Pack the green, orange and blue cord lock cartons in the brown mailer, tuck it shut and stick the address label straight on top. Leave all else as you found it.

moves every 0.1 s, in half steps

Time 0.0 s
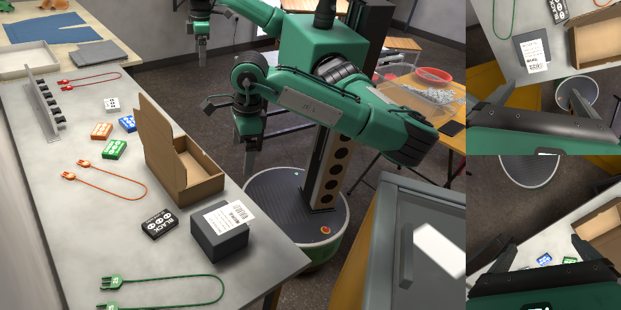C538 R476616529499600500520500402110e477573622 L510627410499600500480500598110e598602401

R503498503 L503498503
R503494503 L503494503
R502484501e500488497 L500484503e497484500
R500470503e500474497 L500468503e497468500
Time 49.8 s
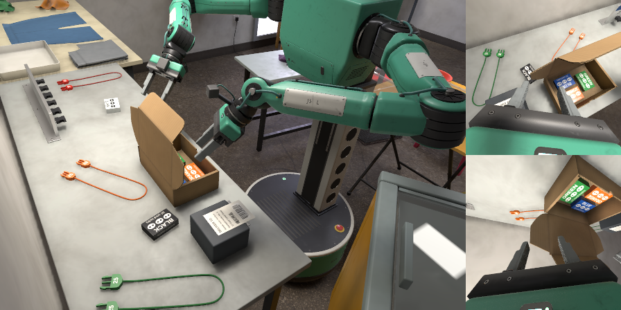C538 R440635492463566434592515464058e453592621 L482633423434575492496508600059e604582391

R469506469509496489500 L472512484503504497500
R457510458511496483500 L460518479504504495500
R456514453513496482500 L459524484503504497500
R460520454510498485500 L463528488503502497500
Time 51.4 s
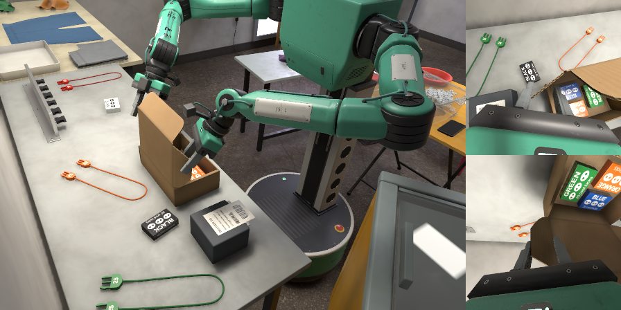C538 R432646478466580451584504447032e450592598 L472646423442580483476503597031e589587395

R522502502501520496500 L508500522504482495500
R520502504502520494494 L509500521504482495495
R520502501505518494500 L507500519504480495500
R521500500505518494495 L506500521504480493494
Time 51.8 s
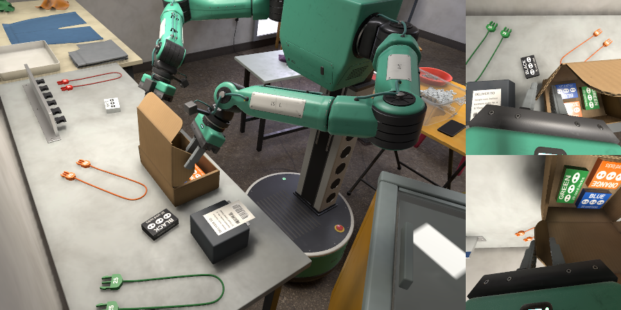C538 R435647478462582458576502436020e450593595 L473646426448582478463502593020e585587396

R520500498505520494500 L506500521504480493500
R521500497505520494496 L503500521505480494496
R519500495504518495500 L500498521504482495500e468496513
R518498494502518494492e500494472 L500498521504484495493
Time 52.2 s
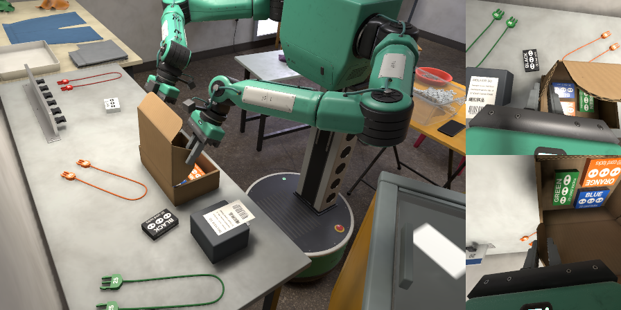C538 R438647477461585465568501427017e450593589 L474647429454585474452501588016e580587398

R518498491502516494500 L499498520504484495500
R516498493502514494500 L497498519504486495500
R515498492503512497500 L497498513503488497500
R509498495501508498500 L497498510501492498500
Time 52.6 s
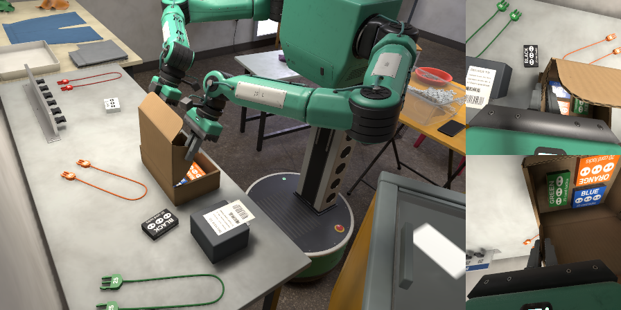C538 R442647476460587471559500419008e450592584 L473647433460587472443500582009e575587400

hold
hold
R503498500500500500492 L503498503500500500491
hold
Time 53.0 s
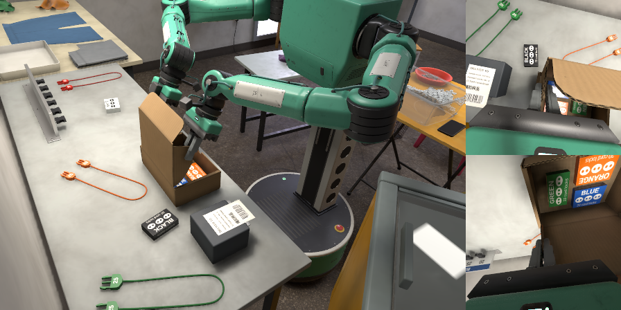C538 R442647475460587472558500419002e450592583 L473647433460587471442500581004e574587401

hold
hold
hold
hold
R506502502496498505500 L504502508498502506500
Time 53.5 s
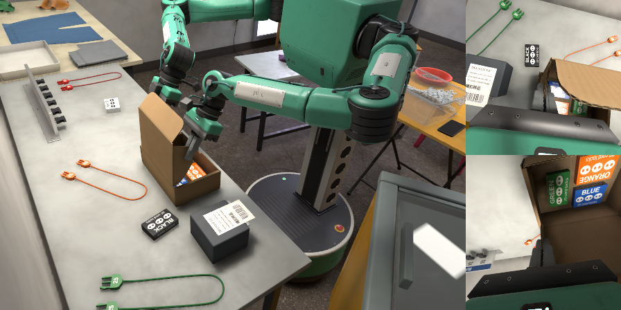C538 R442647476459587472557501418002e450592583 L473647433460587471441500581002e574587401

R509506508491498511500 L508506509493502512500
R515514513485498518500 L517512511486504520500
R519520518481498526500 L521518512481502526500
R520526520478498529500 L524524512478502529500e518528494
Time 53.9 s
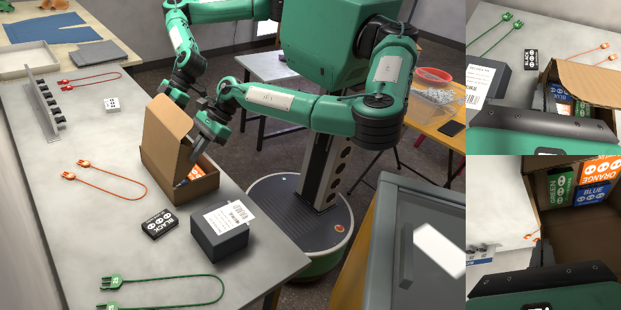C538 R444650478447575462558500419002e450596588 L476650435446576462442499581002e578590399

R517528517478500529500 L521526512478500529500e513534497
R516532516477500528500 L519528511478500529500e510540501
R514534514477500528500 L518530510480500530500e506546505
R513536513478500526500 L516532508480500530500
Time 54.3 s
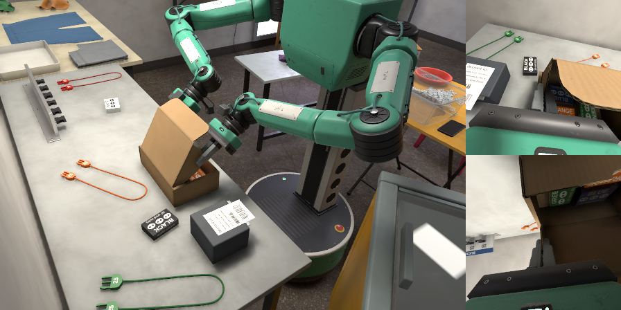C538 R448655480432554451559500419002e452605592 L480655437431554452443499582002e580598399

R513538513478500526500 L514532509480500527500
R511538512479500525500e515552507 L512532507480500527500
R509536511481500523500e516548503 L510530506483500527500
R506530508484500516500e514538502 L507524504486500522500
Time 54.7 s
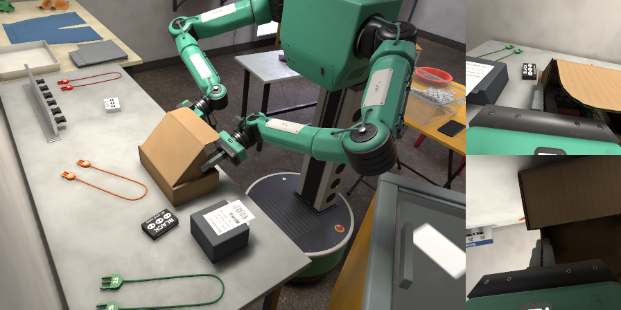C538 R450661482423530444559500419002e455616593 L482661439422531446443499582002e581609402

R503524505489500509500e510526503 L505516504491500514500
R502516504495500503500e504512501 L503508503498500506500
L502504501502500501516
hold
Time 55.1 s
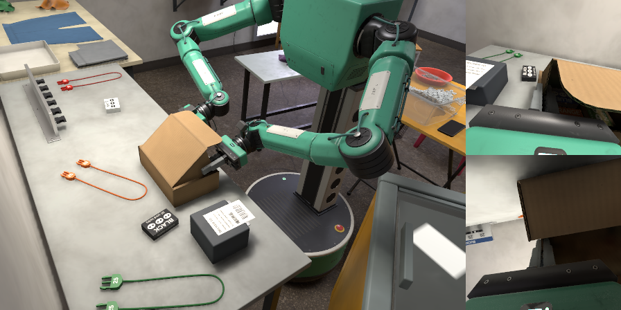C538 R450663482421524443559500419002e456619593 L483663439420524445443499582006e580613403

L500500500
L500498500501500498500
hold
L502498501
L503498503
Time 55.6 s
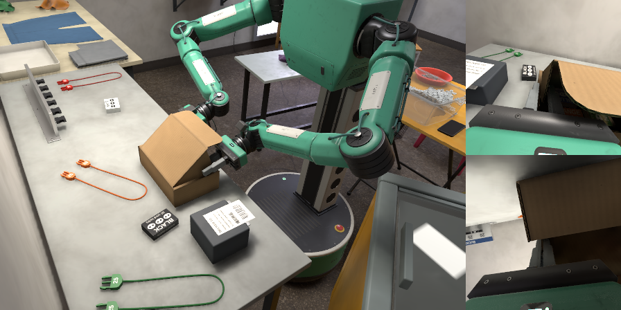C538 R450663482421524443559499419002e456619593 L482663439421526445443498582018e580613403

L508496506
L517494511
L530488520e501496498
L542484530
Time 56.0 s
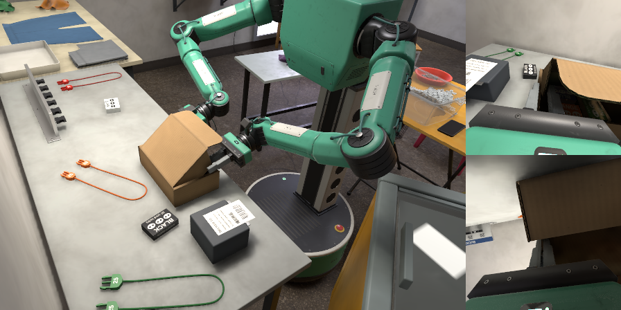C538 R450663482421524443559499419002e456619593 L487662442421526445443498582018e581613402

L551480535498502496500
L554478535498506493500e515492492
L547476529496514486500e518472484
L539476519494520479500e524456478
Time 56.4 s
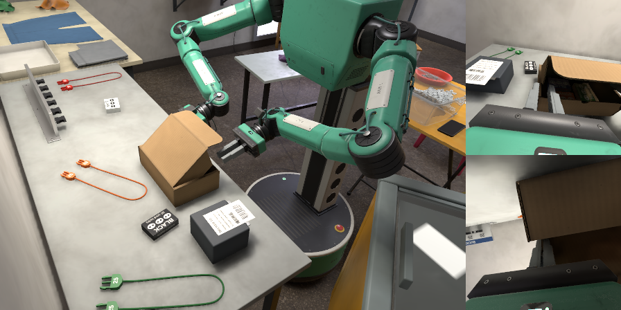C538 R450663482421524443559499419002e456619593 L497657448419531450449504586018e584611400

L532476514492524472500
L531474513492524472540
L525472513492524472540
L516472516493526471540
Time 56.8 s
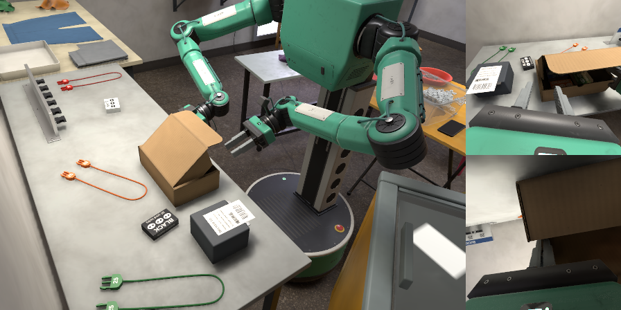C538 R450663482421524443559499419002e456619593 L503653451419542461464517592044e590599396

L501470517493526471524
L490468518492524472500e492428494
L484466516492524472500e484422500
L483466517492526472500
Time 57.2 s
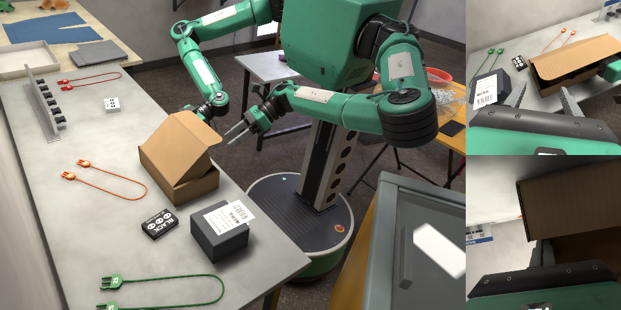C538 R450663482421524443559499419002e456619593 L501646454423559474489528595068e590585394

L485466518493526474500
L485464518493524474500
L483466517493524471500
L482470516493526471500
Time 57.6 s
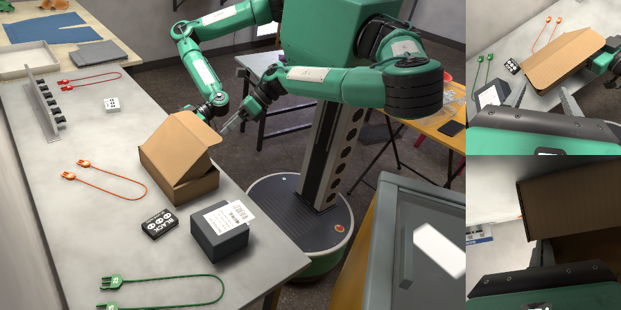C538 R450663482421524443559499419002e456620593 L498639458433572483513533593068e587570396

L476478516492526472500e469432524
L472488515492524472500e461438528
L467494514492524472500e459444531
L464498512493524471500
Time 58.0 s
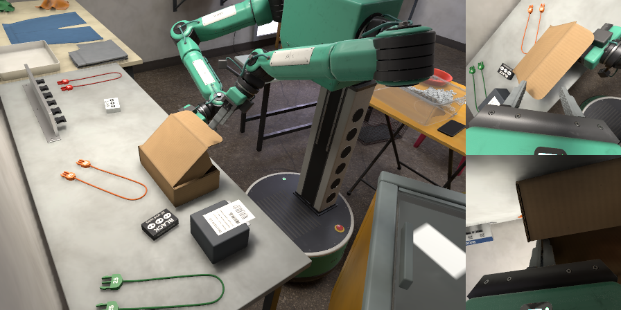C538 R450663482421523443559499419002e456619593 L491637461446583490536534587068e580557402

L464498512493526471500
L464498512492526472500
L465498510492526472500
L464498512492524472500
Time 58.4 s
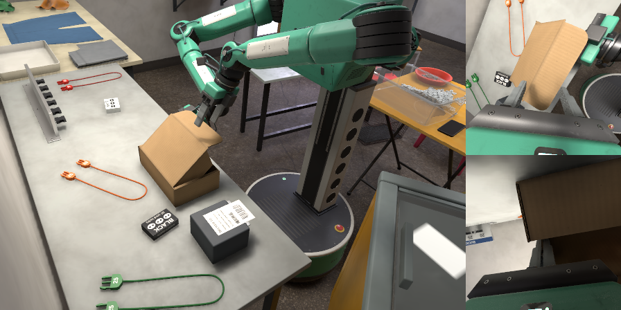C538 R450663482421524443559499419002e456620593 L484637462460592493555530578068e570550409

L466496513492524472500
L466496513492526472500
L465496510493526474500
L468496510492524475500e448506540
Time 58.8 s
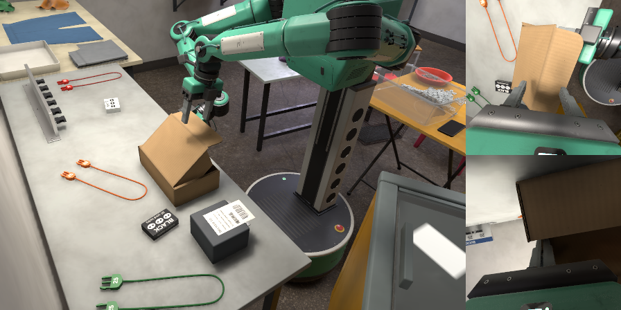C538 R450663482421524443559499419002e456620593 L477636465478597494573520565068e559551416

L476496506494518479500
L485498506496514486500
L493500502
R500506503
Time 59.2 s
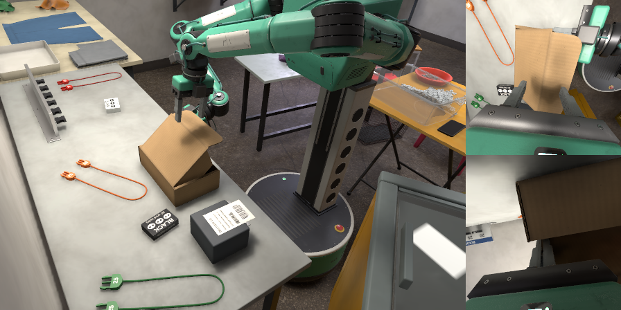C538 R450663482422524443559499419002e456619593 L472636466488599492582514556068e553552421

L503498500500500500500
hold
hold
L503506503500498500500
L505516507
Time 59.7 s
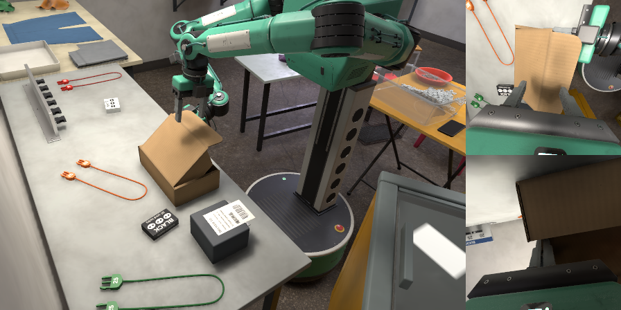C538 R450663482422524443559499419002e456619593 L473636466489599492581514556068e553552421

L505528509500496500500
R500506503502500494516 L505532509
L505526507
R500504503503500497500 L503516503
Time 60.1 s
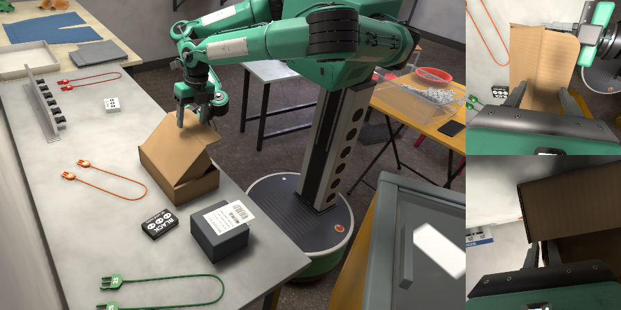C538 R450664482422525443559498419017e456619594 L473642467489599492580513558068e551555422

L504506501
R503498503
R510496506
R518492513
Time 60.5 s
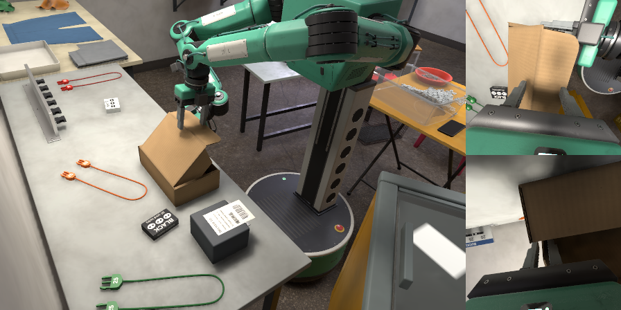C538 R451664483422526443559499419018e456619594 L474643468489599492580513558068e551556422

R533488523
R544484532e500500516
R543478542503496500500e497488526
R531472547508490499500
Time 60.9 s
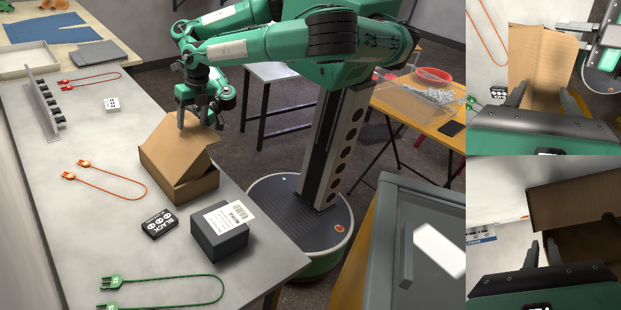C538 R458661489423527442560499420018e456619598 L474643468489599492580513558068e551555422

R506470549515482497500
R482468550521476494500
R469466547524472494500e491410592
R464466537525470492482
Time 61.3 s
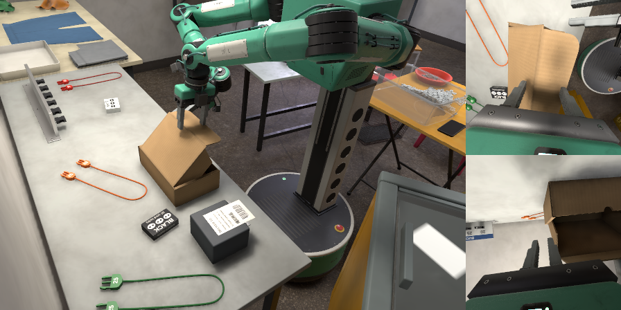C538 R456655500434537435572508431018e454605615 L474643468489599492580513558068e551556421

R458470512525470492500
R452476489526470493500
R449480468525470495500e489420491 L501500498
R448482456525470492500
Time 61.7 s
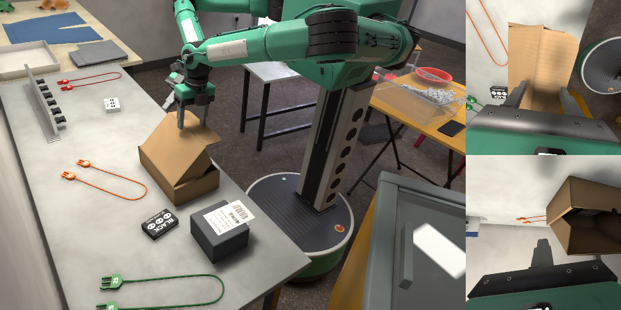C538 R446650499450553431585515450000e453589621 L474643468489599492580513558068e551556422

R448482454525470492500
R450482453526470493500
R457486451526470493500
R465492445526470493500e501398393 L503498500
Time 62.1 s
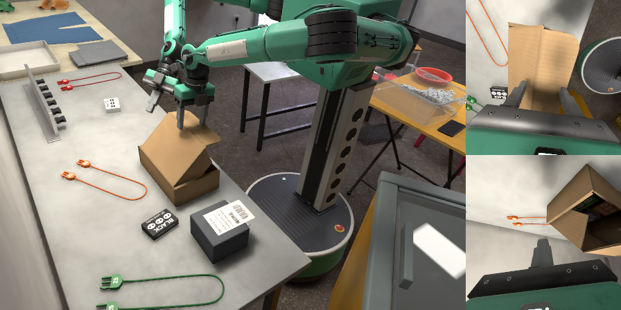C538 R435647489468567433595518473000e451569609 L473644468489599492580513558068e551556422

R478498442522474495500
R488504443519478495500e510442388
R491506443521478497500e505486410
R491510435524474494500e493548431
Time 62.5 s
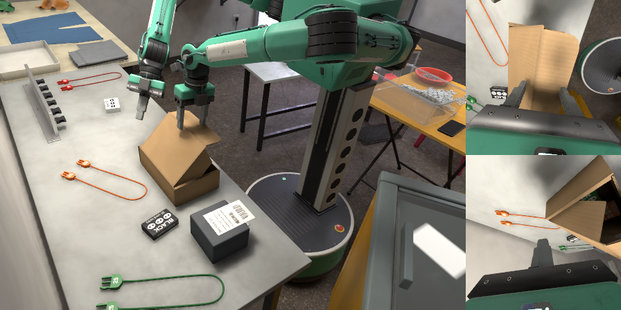C538 R430647477482578440598518493000e453556588 L473643468489599492580513558068e551556422

R495512431525470492500
R494514430525468492500
R497512429525468495500
R505512431525470495500
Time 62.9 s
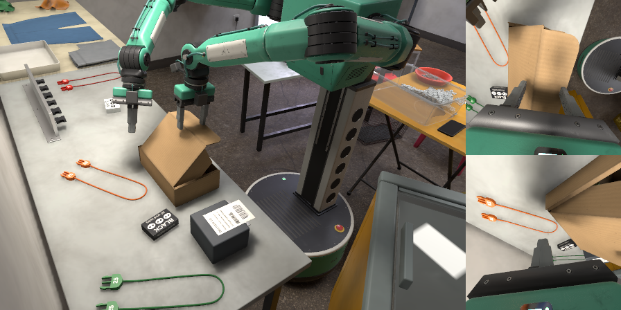C538 R428651462498589454598511517000e452570572 L473643468489599492580513558068e551555422

R518514434525470495500
R532518440525470495500e539542379
R542522444525470495500e551540381
R545522446525472495500e563544375
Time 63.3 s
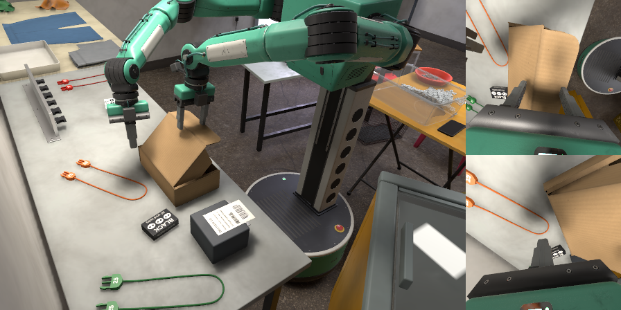C538 R432654450509595469593503537000e460578549 L473643468489599492580513558068e551555422

R544522454522474495500
R534514466515480497500
R521506481508488499500
hold
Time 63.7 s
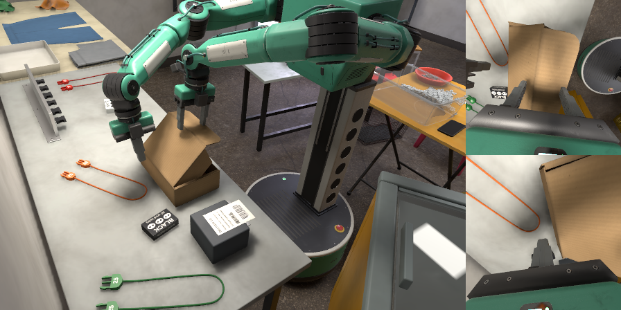C538 R440658441516598486585493552000e471585532 L474643467489599493580513558068e551555422

hold
hold
hold
hold
R500498503
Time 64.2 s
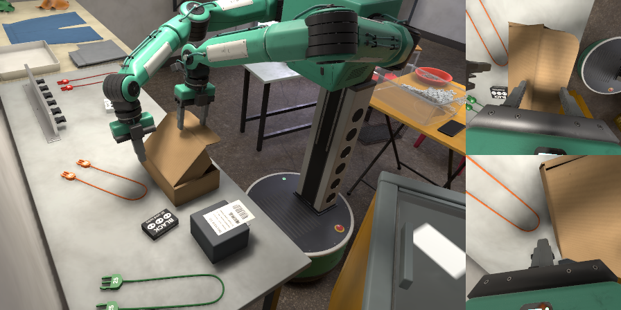C538 R441658441516598486585493553000e471585531 L474643467489599492580513558068e551555422

hold
R502498504
hold
R502496504
hold
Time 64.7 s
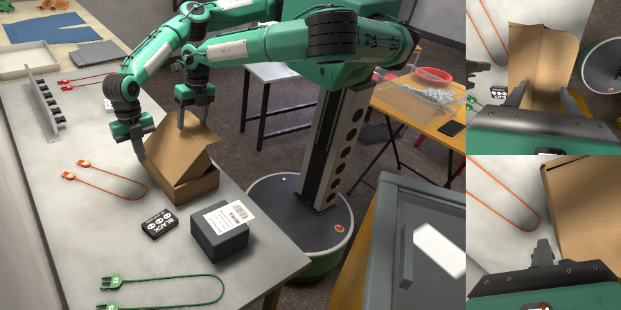C538 R440658441516598486585494553000e471585531 L474643467489599492580513558068e551555422

R505506504
R508518506500498500500
R512534507501496498500
R515544507500496500500
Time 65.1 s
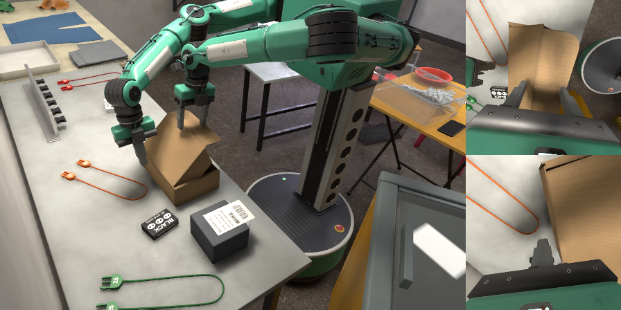C538 R441663441517598487584493554000e471588532 L474643467489599492580513558068e551555422

R515550507
R511544509500498500500 L502500501499498502500
R515534510e508520494 L502504501495498506500e496494507
R515522510 L502508504491500511492
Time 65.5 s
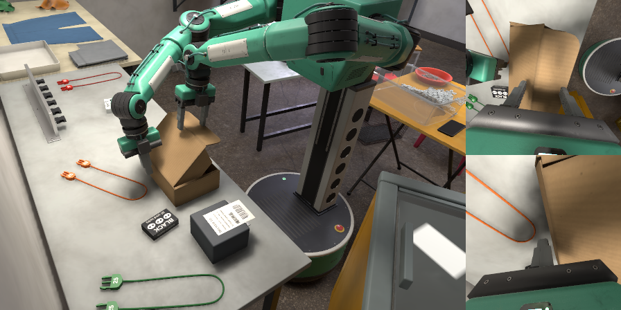C538 R444672443517598487583493555000e471592532 L473644467486599490580517558068e551555422

R509508511 L503514505486500517500
R508500509 L503520505481500526500
L502522504479500532500
L500522500479500532492
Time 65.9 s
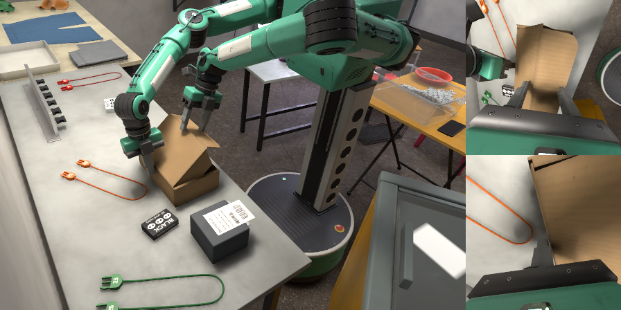C538 R445673444517598487583493555000e470592534 L474648468468592478574539555052e550551424

L497522497478500529500
L492524494477500528492e475506523
L491524492478500526500
L489522491481500526500e481538505
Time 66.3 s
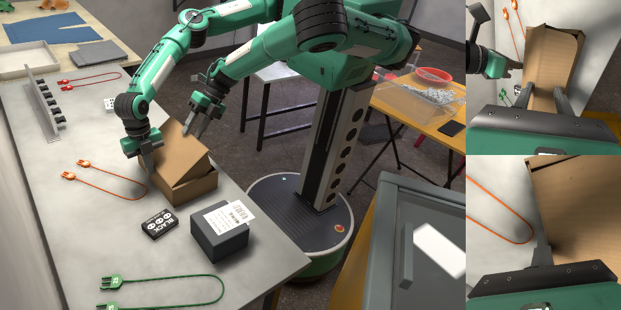C538 R445673444517598487583493555000e470592533 L472653467452580465565560547044e546551429

L492522494482500524500e485556493
L495520493484500523500e485554496
L500518497485500518500e485546503
L503518500486500517500e487546500
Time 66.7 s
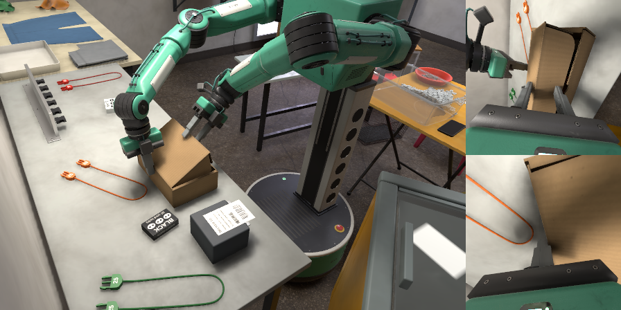C538 R445673444517598487583493555000e470592533 L472657467441568457555573540044e543561428

L504520501488500514500e491552495
L506518502490498512500e491548498
L504516501494498508500e495542496
L504512501496500505500e500536494
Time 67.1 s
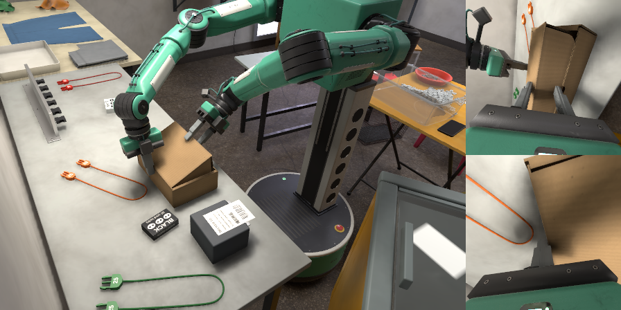C538 R445673444517598487583493555000e470592534 L473660467436561453549579536044e542569428

L503506500497500503500e503524490
hold
hold
hold
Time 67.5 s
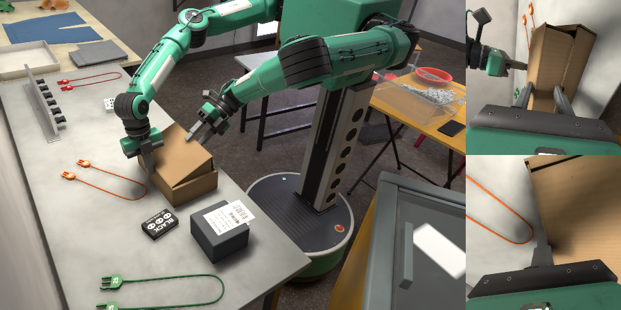C538 R445673444517598487583493555000e470591533 L473661468435560453548580536044e542572427

L503500500504500493516
L504502501509500486500
L506504502515498479500
L509502505519498474500
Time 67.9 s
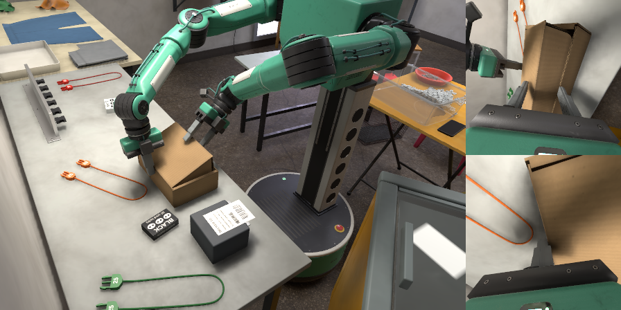C538 R445673444517598487583493555000e470591533 L473661468442570458556571542060e544571425

L511500509523500470500
R503498503 L512500510524500468500
L514508512524500468500e513494487
L515518513523500470500e508504491
